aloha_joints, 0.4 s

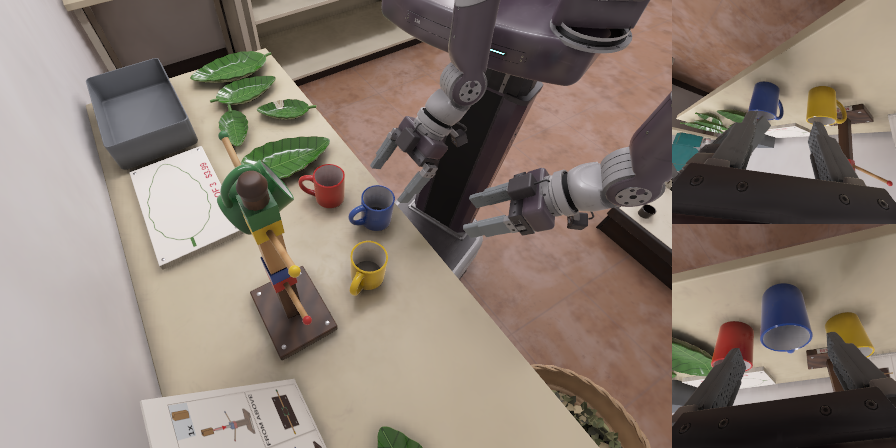R joints -53 28 64 76 95 -32 -25, 367 25 119, 50 -21 -84, 36 93 -2, 94. L joints 33 45 29 108 -101 -45 -3, 368 208 159, 25 -66 -71, 94 35 1, 60. Torso joints 860. Base. Camera 813 278 694, -41 -39 -82, -65 76 -2
[0.583, 0.777, 0.501, 1.893, -1.759, -0.780, -0.057, 0.64, -0.929, 0.488, 1.110, 1.328, 1.662, -0.559, -0.436, 1.00, 0.860, 0.000, 0.000, 0.000]

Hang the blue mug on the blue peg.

[0.584, 0.776, 0.502, 1.894, -1.758, -0.780, -0.059, 0.64, -0.860, 0.655, 1.116, 1.167, 1.559, -0.539, -0.409, 1.00, 0.860, 0.000, 0.000, 0.000]
